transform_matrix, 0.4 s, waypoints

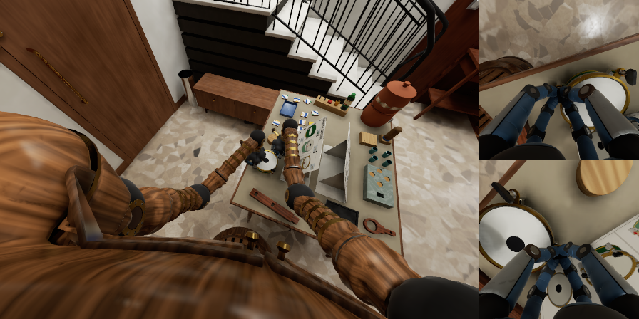R 748 -70 76, -1 0 -100, 4 -100 0, 5, tips 0 -12 179, 13 -3 179, -1 12 178, -14 2 179. L 627 80 77, 1 0 -100, 93 36 0, 5, tips 0 13 178, 14 -2 178, 1 -12 179, -13 3 179. Base. Camera 103 20 1018, 48 15 -86, 29 -96 0
right matrix: 0.999 0.045 -0.006 0.748 0.045 -0.999 0.003 -0.070 -0.006 -0.003 -1.000 0.076; gripper: 0.005; thumb: 0.000 -0.012 0.179; index: 0.013 -0.003 0.179; middle: -0.001 0.012 0.178; ring: -0.014 0.002 0.179
left matrix: -0.363 0.932 0.006 0.627 0.932 0.363 -0.003 0.080 -0.005 0.005 -1.000 0.077; gripper: 0.005; thumb: 0.000 0.013 0.178; index: 0.014 -0.002 0.178; middle: 0.001 -0.012 0.179; ring: -0.013 0.003 0.179
base: 0.000 0.000 0.000

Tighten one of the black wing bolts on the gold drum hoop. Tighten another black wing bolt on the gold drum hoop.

right matrix: 0.999 -0.054 0.003 0.749 -0.054 -0.999 0.006 -0.070 0.002 -0.007 -1.000 0.077; gripper: 0.000; thumb: 0.000 0.001 0.171; index: -0.003 0.005 0.169; middle: 0.000 -0.004 0.168; ring: 0.005 -0.004 0.168
left matrix: 0.062 0.998 0.002 0.626 0.998 -0.062 0.000 0.081 0.000 0.002 -1.000 0.078; gripper: 0.000; thumb: 0.000 0.002 0.172; index: -0.002 0.004 0.169; middle: -0.001 0.005 0.168; ring: 0.005 -0.004 0.169
